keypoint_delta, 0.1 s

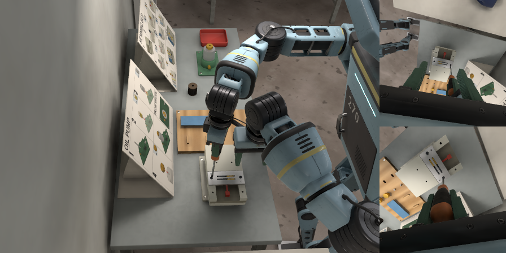R 110 965 769, 0 100 0, -29 0 -96, 29. L 185 846 637, 0 100 9, -100 0 -5, 60. Base. Camera 1193, 2 75 66, 100 -3 0

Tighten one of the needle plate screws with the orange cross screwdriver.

R500499503481499472518499526 L500500500 B500500500
